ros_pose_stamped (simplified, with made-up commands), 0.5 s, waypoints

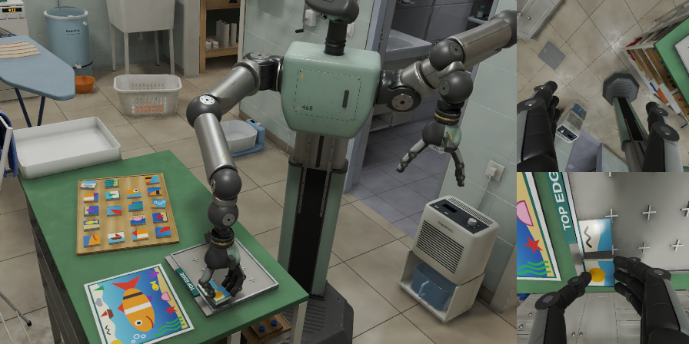R 689 -182 56, 10 4 -99, -70 71 -4, 32, tips 0 -26 145, 23 24 146, 0 24 146, -23 24 146. L 454 305 381, 0 0 -100, 0 -100 0, 126, tips 0 76 145, 23 -74 147, 0 -74 147, -23 -74 147. Base. Camera 1637 46 1003, -85 -14 -51, -20 98 7
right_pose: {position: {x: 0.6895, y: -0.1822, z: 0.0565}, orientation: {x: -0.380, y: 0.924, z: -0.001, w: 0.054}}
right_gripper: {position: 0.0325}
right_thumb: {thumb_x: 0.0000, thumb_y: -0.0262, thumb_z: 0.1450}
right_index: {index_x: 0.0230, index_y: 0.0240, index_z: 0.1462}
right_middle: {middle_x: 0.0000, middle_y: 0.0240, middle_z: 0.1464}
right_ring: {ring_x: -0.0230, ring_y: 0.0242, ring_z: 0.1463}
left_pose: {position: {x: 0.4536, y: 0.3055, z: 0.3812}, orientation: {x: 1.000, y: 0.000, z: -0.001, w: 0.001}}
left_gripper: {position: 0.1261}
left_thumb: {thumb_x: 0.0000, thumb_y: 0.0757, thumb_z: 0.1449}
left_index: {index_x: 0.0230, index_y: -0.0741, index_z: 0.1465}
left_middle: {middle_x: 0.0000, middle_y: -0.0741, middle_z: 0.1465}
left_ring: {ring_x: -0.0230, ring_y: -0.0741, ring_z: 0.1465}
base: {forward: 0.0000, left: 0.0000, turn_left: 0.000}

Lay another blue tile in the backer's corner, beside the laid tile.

right_pose: {position: {x: 0.6882, y: -0.1846, z: 0.0566}, orientation: {x: -0.379, y: 0.924, z: -0.002, w: 0.054}}
right_gripper: {position: 0.0177}
right_thumb: {thumb_x: 0.0000, thumb_y: -0.0122, thumb_z: 0.1409}
right_index: {index_x: 0.0230, index_y: 0.0179, index_z: 0.1446}
right_middle: {middle_x: 0.0000, middle_y: 0.0174, middle_z: 0.1447}
right_ring: {ring_x: -0.0230, ring_y: 0.0192, ring_z: 0.1446}
left_pose: {position: {x: 0.4535, y: 0.3053, z: 0.3813}, orientation: {x: 1.000, y: 0.000, z: 0.000, w: 0.000}}
